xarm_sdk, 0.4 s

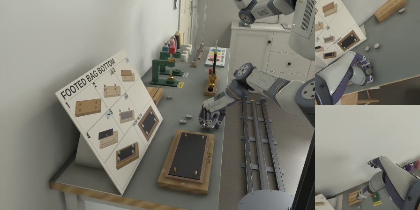R 544 -362 459, 49 66 -57, 75 -65 -11, 96, tips 15 -12 123, 21 106 124, 4 106 125, -13 107 122, -28 104 102. L 429 143 16, 0 0 -100, -100 1 0, 23, tips 15 -27 125, 24 -65 126, 6 -65 126, -10 -40 66, -21 -39 59. Base. Camera 576 1036 515, 5 -90 -43, -100 -6 2
right.set_servo_cartesian([544.0, -362.0, 458.7, -169.5, -54.3, 40.2])
right.set_gripper_position(850)
right.move_thumb(14.9, -12.0, 123.1)
right.move_index(21.1, 105.6, 124.2)
right.move_middle(3.9, 106.3, 125.3)
right.move_ring(-12.5, 106.7, 121.6)
right.move_little(-28.1, 104.4, 102.2)
left.set_servo_cartesian([428.8, 143.3, 15.8, -179.7, 0.3, -90.8])
left.set_gripper_position(199)
left.move_thumb(15.1, -27.3, 124.7)
left.move_index(23.5, -65.0, 126.2)
left.move_middle(6.3, -64.7, 126.1)
left.move_ring(-9.8, -40.3, 66.0)
left.move_little(-21.0, -39.1, 59.4)
base.move(0.0, 0.0, 0.0)

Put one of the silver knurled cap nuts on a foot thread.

right.set_servo_cartesian([544.1, -361.7, 458.8, -169.5, -54.3, 40.3])
left.set_servo_cartesian([428.8, 143.3, 15.9, -179.7, 0.3, -90.9])
left.set_gripper_position(9)
left.move_thumb(15.9, -37.1, 123.0)
left.move_index(23.2, -57.0, 124.9)
left.move_middle(6.4, -57.2, 124.1)
left.move_ring(-9.8, -40.3, 64.0)
left.move_little(-21.0, -39.1, 57.4)
